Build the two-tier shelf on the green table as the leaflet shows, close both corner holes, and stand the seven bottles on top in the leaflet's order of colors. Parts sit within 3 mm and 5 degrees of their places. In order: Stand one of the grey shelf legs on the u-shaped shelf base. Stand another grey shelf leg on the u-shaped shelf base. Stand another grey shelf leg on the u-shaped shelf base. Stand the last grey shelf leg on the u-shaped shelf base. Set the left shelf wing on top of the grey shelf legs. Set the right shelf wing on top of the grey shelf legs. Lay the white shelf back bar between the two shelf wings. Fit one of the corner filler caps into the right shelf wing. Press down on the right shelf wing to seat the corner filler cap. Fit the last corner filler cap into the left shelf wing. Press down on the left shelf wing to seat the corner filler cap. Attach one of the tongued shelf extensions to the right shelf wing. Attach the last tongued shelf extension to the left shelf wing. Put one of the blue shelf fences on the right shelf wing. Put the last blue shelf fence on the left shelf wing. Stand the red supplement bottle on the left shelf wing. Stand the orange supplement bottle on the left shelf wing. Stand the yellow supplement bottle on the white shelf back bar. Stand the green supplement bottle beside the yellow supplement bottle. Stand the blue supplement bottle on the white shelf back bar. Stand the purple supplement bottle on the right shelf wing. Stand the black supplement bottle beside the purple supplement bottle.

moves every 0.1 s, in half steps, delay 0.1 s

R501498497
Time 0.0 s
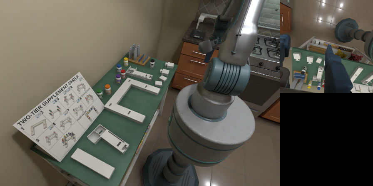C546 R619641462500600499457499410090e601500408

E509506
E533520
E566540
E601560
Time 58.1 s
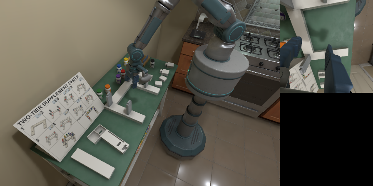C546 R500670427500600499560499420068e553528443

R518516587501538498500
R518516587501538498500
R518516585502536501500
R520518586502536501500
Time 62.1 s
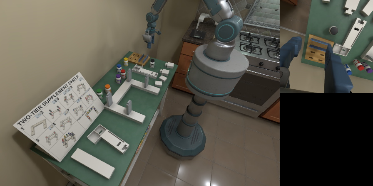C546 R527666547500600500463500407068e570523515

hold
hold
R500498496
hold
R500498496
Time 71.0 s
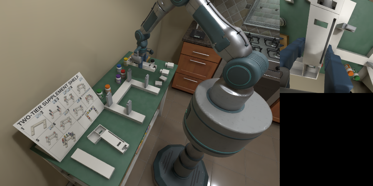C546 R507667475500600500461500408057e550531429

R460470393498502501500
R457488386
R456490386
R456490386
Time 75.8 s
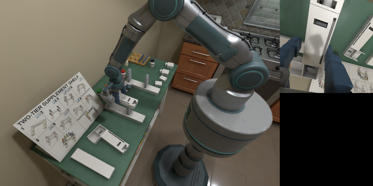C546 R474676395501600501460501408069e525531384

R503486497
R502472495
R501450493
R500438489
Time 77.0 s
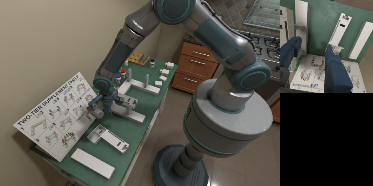C546 R468670361501600501450502413069e524529363

R490580427498506501500
R490580429498506501500
R491576440499506503500
R493570452498504504500
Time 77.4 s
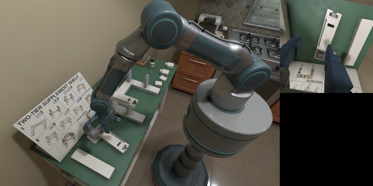C546 R465687346502600501446502416069e517544353

R497560473
R500548488
R501526497
hold
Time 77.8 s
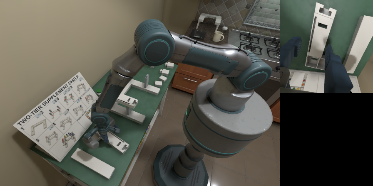C546 R464698342501600500446501416069e514552351

hold
hold
R501516504500502500500
R499534506
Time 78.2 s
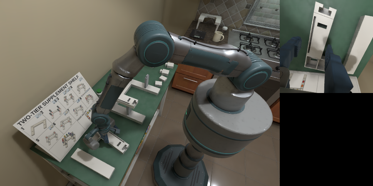C546 R464699342500600500445500416069e514553351

R501544504
R502538503
R505528504
R506518506
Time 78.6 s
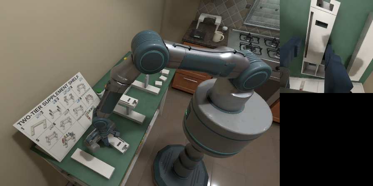C546 R464707343501600500445501416069e512561351

R504508502
hold
hold
R503496501500500500460
R504496502500500500460
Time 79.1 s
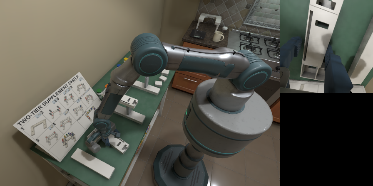C546 R464709343501600500445500416069e512562351

R502496503500500500460
hold
R503498501500500500460
R503498501500500500490
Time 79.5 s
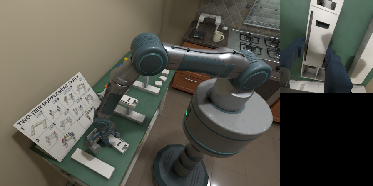C546 R464709344501600500445501416058e512562351

R503498501500500500490
R503498501500500500490
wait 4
R505470504
R507440510
R511410527
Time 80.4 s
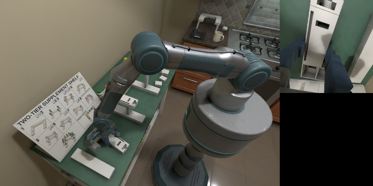C546 R464703344500600500445500416057e513557352

R518400545500498500500
R520396559
R523400564502498499500
R524402566501498497500
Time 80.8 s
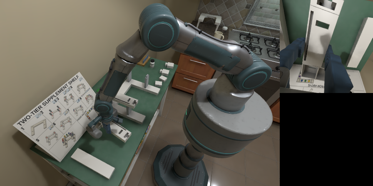C546 R468684355500600500446500416057e519538359

R525402567501496497500
R527404571
R528414577502496499500
R533440590
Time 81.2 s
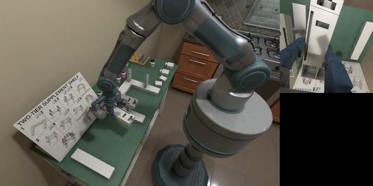C546 R473665369500600500448500415057e529523368

R536466604502496499500
R541486613502496499500
R540492614502496499500
R541494613502496499500
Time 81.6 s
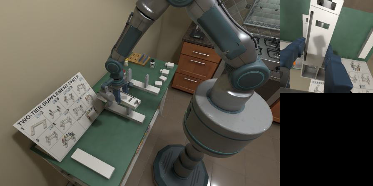C546 R480661391501600500451500413057e534518381

R542494612502496499500
R541494612502496499500
R540496613503496501500
R539496613503496501500
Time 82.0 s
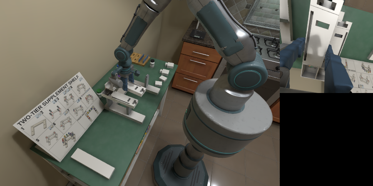C546 R488660414501600500453500412057e538517394

R540496612502496499500
R541494612502496499500
R540494612502496499500
R541496612502496499500
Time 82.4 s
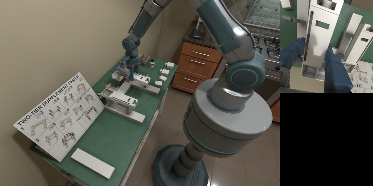C546 R496660437500600500456500410057e544519407

R539498610502496499500
R537504602502496499500
R533512588
R523528558503498501500
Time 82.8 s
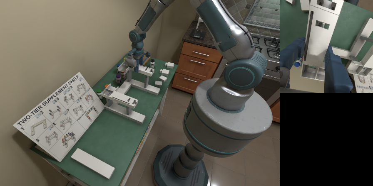C546 R503661458501600499458500409057e549523419

R511534528
R503524507
hold
hold
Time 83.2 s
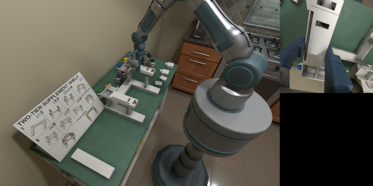C546 R504667462500600500459500409057e548527423

hold
R501498497
hold
R500498496
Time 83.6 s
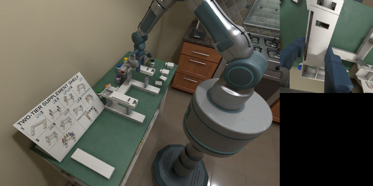C546 R505667462500600500459500409057e548527423

R499498494
hold
R500496496
hold
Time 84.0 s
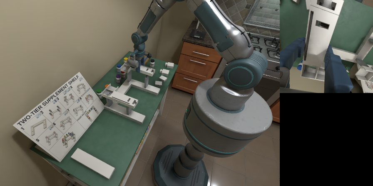C546 R504667462500600500459500409057e548527422

hold
R502502495
R503508492
R505512491
R506512493498500501500
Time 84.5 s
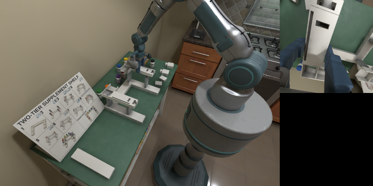C546 R505669461500600500459500409057e547528423

R504510494
R503508497
R501510497
R501512497
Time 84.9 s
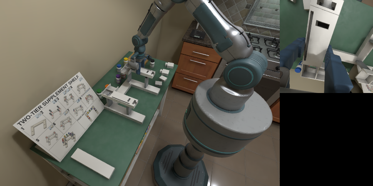C546 R505671461500600499459499409057e546529424

R501514497
R501512497
R501514497
R501512497
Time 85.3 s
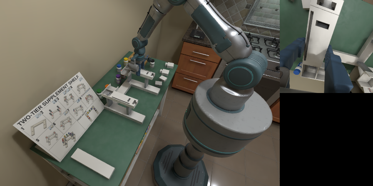C546 R505675461500600499459499409057e545532425

R501508497
hold
R502502495500500500500
hold
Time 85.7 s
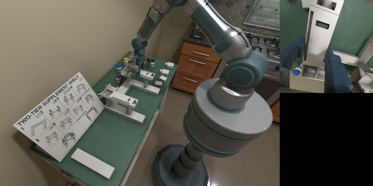C546 R505675461500600500459500409057e545532425

hold
R503502497498500501511
hold
hold
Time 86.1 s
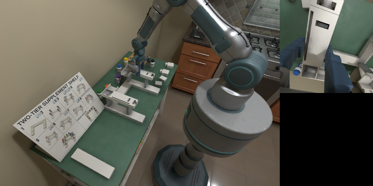C546 R505676461500600499459500409068e545533425

R501498497
R501494497
R499484494502500499500
R498470492
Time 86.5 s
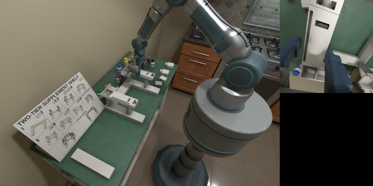C546 R505675461500600500459500409069e545532425

R497446488502500499497
R493432479
R480440447
R470464410
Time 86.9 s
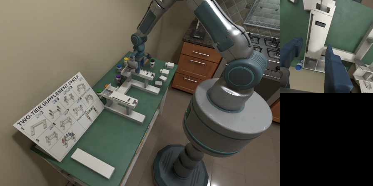C546 R503664456500600500459501409066e547524418

R458484389
R456492386
R458498385498500501500
R459498387
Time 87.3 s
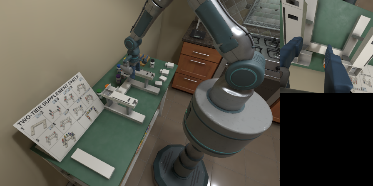C546 R494662433501600501459501409066e542520405

R459498387
R459496387
R461498386
R461498386
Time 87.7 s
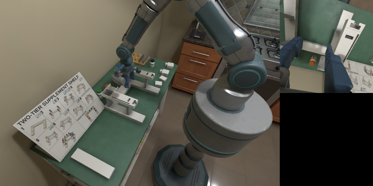C546 R485662410501600501459501409066e536519392

R460498389
R460498389
R460498389
R460498389
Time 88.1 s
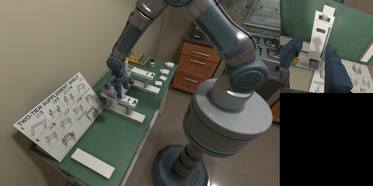C546 R477662387501600501459501409066e532520378

R460500389
R460506390
R461518392
R463532396
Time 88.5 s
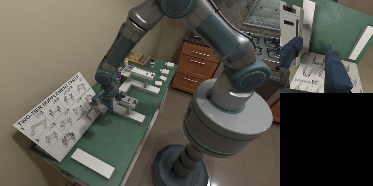C546 R468664364501600501459502409066e527525365

R464542398
R465546400496498502500
R465546401
R464546402
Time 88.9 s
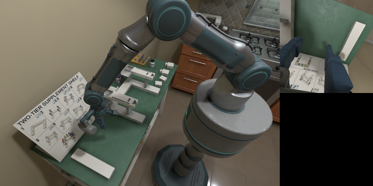C546 R460674343501600501460501409066e521537352

R464546400
R465546399498500501500
R464546400
R465548404
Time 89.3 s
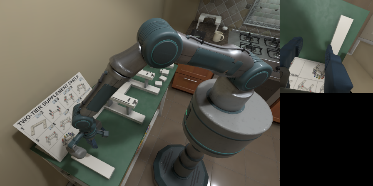C546 R452684322501600501459501409066e517552340

R469550413
R475552426
R484550455
R493546479
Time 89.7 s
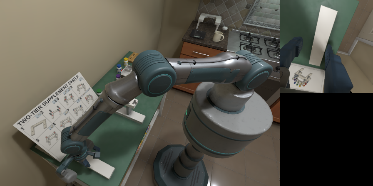C546 R446695307502600501460501409066e515570332

R498526496
R503508501
hold
hold
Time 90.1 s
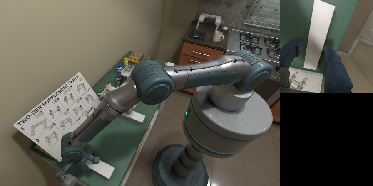C546 R446699306501600500459500409066e515573331

hold
hold
R503496503
R504494505
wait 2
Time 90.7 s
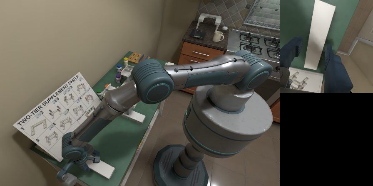C546 R446699307501600500460500409066e515572332

hold
R501514506
R497530512
R497540512
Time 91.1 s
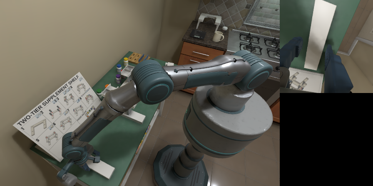C546 R446702308501600500460500409066e514576332

R499534507501500502500
R504528505
R506518504
hold
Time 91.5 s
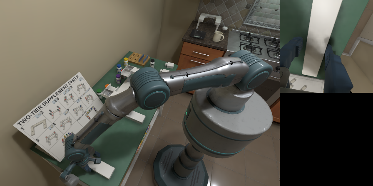C546 R445709309501600500460501409066e514582333

hold
R503496501
R503498501500500500460
R503498503500500500460
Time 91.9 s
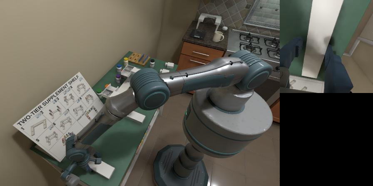C546 R445709309500600500460501409066e514582333

R503496503500500500460
R503496503500500500460
R503496501500500500490
R503496501500500500490
R504496500500500500490
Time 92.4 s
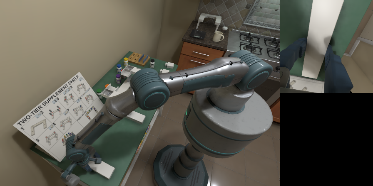C546 R445709309501600500460501409055e513582333

hold
hold
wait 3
R502468505500502500500
R504442514500504500500
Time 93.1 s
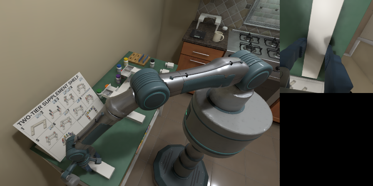C546 R446709309501600501459501409055e514580333

R507422539500512500500
R515422566500520500500
R514424587500528500500
R516430594500530500500
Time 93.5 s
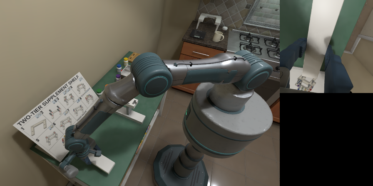C546 R447694318500600500450500413055e514562340

R517434595501530497500
R517434593502530499500
R516434594502532499500
R518434596502532499500
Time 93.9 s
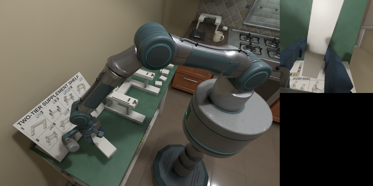C546 R450681338500600500432500426055e516547351

R518434598501530499500
R516436595501530499500
R517438596501532498500
R517442599501532498500
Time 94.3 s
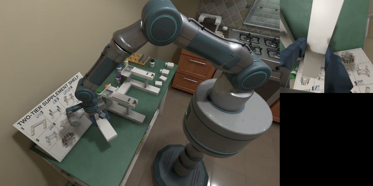C546 R452669357500600500418500443055e521535362

R518456606500532500500
R518472611500534500500
R519486612501536498500
R519490612503536499500
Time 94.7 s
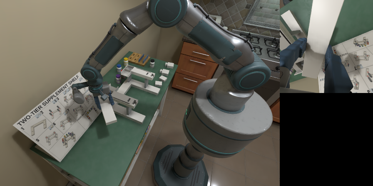C546 R456661379500600499407500465055e524530375

R519490614502536501500
R520490615502538501500
R519492614502538500500
R519494613502536500500
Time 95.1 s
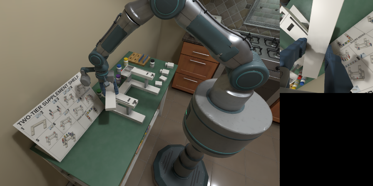C546 R459660402501600500400500491055e527530388

R520492613500536500500
R521490612500536500500
R521492613502536500500
R520494610502536500500
